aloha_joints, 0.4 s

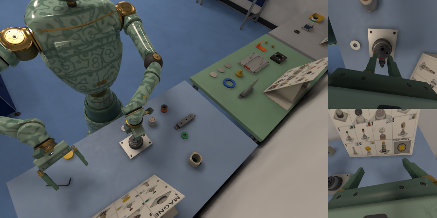R joints 69 73 -81 117 39 -48 -103, 550 -324 158, 81 13 -57, 15 -99 0, 110. L joints 80 -2 -78 57 107 -112 -6, 536 -27 107, 1 0 -100, 98 -17 1, 29. Torso joints 370. Base. Camera 846 -204 855, -38 42 -82, 63 77 10
[1.400, -0.037, -1.356, 1.001, 1.862, -1.960, -0.104, 0.26, 1.197, 1.268, -1.413, 2.050, 0.675, -0.831, -1.805, 1.00, 0.370, 0.000, 0.000, 0.000]

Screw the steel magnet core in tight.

[1.442, -0.035, -1.434, 0.987, 1.916, -1.907, 0.792, 0.26, 1.197, 1.268, -1.413, 2.050, 0.676, -0.832, -1.805, 1.00, 0.370, 0.000, 0.000, 0.000]
